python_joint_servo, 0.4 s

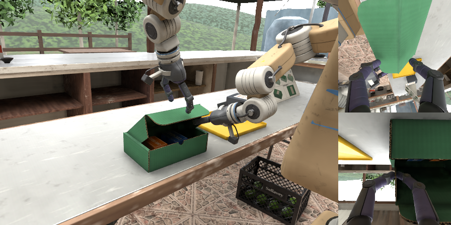R joints 76 3 -116 93 -71 -79 99, 499 -103 900, 89 -2 -45, 3 100 3, 0, tips 0 -6 144, 0 9 147. L joints 111 3 -127 78 -31 22 -6, 486 3 985, 14 -41 -90, 99 -3 16, 66, tips 0 42 146, 0 -40 147. Torso joints 538. Base. Camera -16 451 1183, 73 -60 -32, -62 -78 4
right.servo_j([1.328, 0.048, -2.017, 1.630, -1.244, -1.387, 1.727])
right.gripper.move(0.000)
right.move_thumb(0.000, -0.006, 0.144)
right.move_index(0.000, 0.009, 0.147)
left.servo_j([1.934, 0.049, -2.216, 1.361, -0.537, 0.378, -0.104])
left.gripper.move(0.066)
left.move_thumb(0.000, 0.042, 0.146)
left.move_index(0.000, -0.040, 0.147)
torso.move(0.538)
base.move(0.000, 0.000, 0.000)

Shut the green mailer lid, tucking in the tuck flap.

right.servo_j([1.327, 0.049, -2.017, 1.630, -1.245, -1.386, 1.728])
right.move_thumb(0.000, 0.000, 0.142)
right.move_index(0.000, -0.012, 0.136)
left.servo_j([1.895, 0.051, -2.194, 1.345, -0.562, 0.343, -0.130])
left.move_index(0.000, -0.041, 0.147)
